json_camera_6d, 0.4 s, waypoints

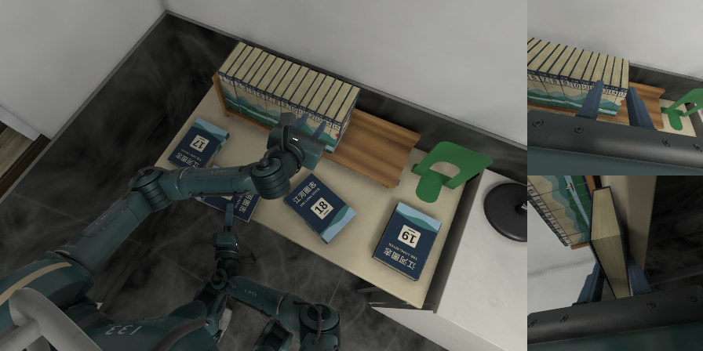R -99 107 950, 4 -88 47, 7 47 88, 34. L 112 -119 704, 47 -60 64, 87 43 -23, 35. Base. Camera 1695, -7 -38 -92
{"right": {"position": [-0.099, 0.107, 0.950], "rotation": [0.997, 0.000, -0.075, 0.066, 0.470, 0.880], "gripper": 0.034}, "left": {"position": [0.112, -0.119, 0.704], "rotation": [0.140, -0.670, -0.729, 0.870, 0.434, -0.232], "gripper": 0.035}, "base": [0.000, 0.000, 0.000]}

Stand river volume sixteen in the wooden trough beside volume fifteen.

{"right": {"position": [-0.099, 0.104, 0.949], "rotation": [0.997, 0.000, -0.075, 0.066, 0.471, 0.880], "gripper": 0.000}, "left": {"position": [0.112, -0.119, 0.704], "rotation": [0.140, -0.670, -0.729, 0.870, 0.434, -0.232], "gripper": 0.035}, "base": [0.000, 0.000, 0.000]}
